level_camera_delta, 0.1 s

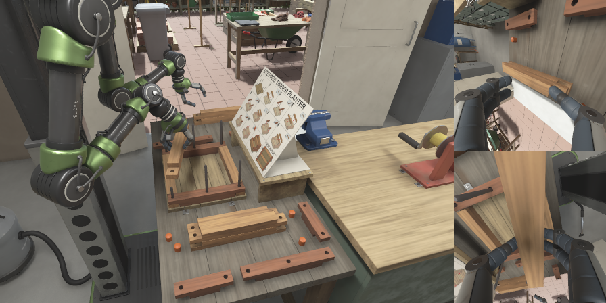R -177 587 843, -1 98 20, -100 -1 -1, 31, tips 0 -24 144, 12 25 147, -12 25 147. L -146 629 1338, 64 74 21, -71 68 -18, 60, tips 0 39 146, 12 -37 146, -12 -38 147. Base. Camera 1626, 0 59 81, 100 -1 0

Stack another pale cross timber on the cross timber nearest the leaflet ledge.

R457529525501478498485t500533484i500471488m500472488 L516501535501535509499t500500500i500500500m500500500 B500500500
